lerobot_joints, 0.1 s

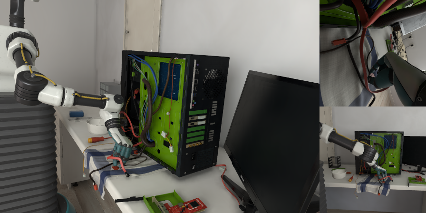R joints -5 66 89 -158 82 -120, 321 -594 756, -34 -19 -92, 48 -88 0, 2, tips 15 35 124, 16 60 126, 6 44 74, -10 40 66, -22 39 60. Torso joints 298. Camera -17 -1414 1188, 52 83 -21, 85 -52 6
{"j1.pos": -5.5, "j2.pos": 65.9, "j3.pos": 89.5, "j4.pos": -157.6, "j5.pos": 81.8, "j6.pos": -119.6, "grip.pos": 2, "thumb_x.pos": 15.2, "thumb_y.pos": 34.9, "thumb_z.pos": 124.4, "index_x.pos": 15.6, "index_y.pos": 60.2, "index_z.pos": 126.1, "middle_x.pos": 6.1, "middle_y.pos": 43.5, "middle_z.pos": 74.2, "ring_x.pos": -10.0, "ring_y.pos": 40.1, "ring_z.pos": 66.0, "little_x.pos": -21.6, "little_y.pos": 39.2, "little_z.pos": 59.8, "t1.pos": 298.3}

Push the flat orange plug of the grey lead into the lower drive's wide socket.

{"j1.pos": -5.5, "j2.pos": 65.8, "j3.pos": 89.4, "j4.pos": -157.5, "j5.pos": 81.7, "j6.pos": -119.6, "grip.pos": 0, "thumb_x.pos": 16.0, "thumb_y.pos": 44.5, "thumb_z.pos": 122.6, "index_x.pos": 17.1, "index_y.pos": 50.9, "index_z.pos": 123.1, "middle_x.pos": 6.1, "middle_y.pos": 43.5, "middle_z.pos": 71.2, "ring_x.pos": -9.9, "ring_y.pos": 40.1, "ring_z.pos": 63.0, "little_x.pos": -20.6, "little_y.pos": 39.2, "little_z.pos": 56.8, "t1.pos": 298.2}
